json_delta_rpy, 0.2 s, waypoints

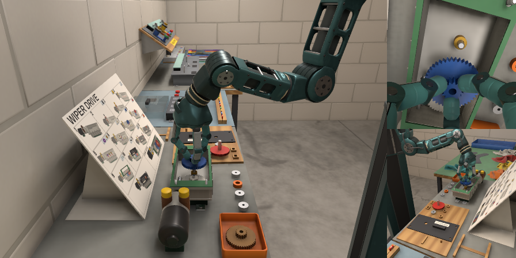R 398 237 958, 0 -1 -100, -99 -10 0, 15, tips 0 -15 151, 15 8 152, -14 8 152. Base. Camera 124 873 1329, 36 -85 -39, -92 -39 -2

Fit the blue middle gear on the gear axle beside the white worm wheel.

{"arm": {"position": {"x": 0.3, "y": -0.7, "z": 0.2}, "rotation": {"roll": 0.3, "pitch": 0.0, "yaw": -0.1}, "grip": 0.00, "thumb": {"thumb_x": 0.0, "thumb_y": 9.1, "thumb_z": -4.6}, "index": {"index_x": -12.9, "index_y": -7.4, "index_z": -6.8}, "middle": {"middle_x": 13.4, "middle_y": -7.7, "middle_z": -8.1}}}
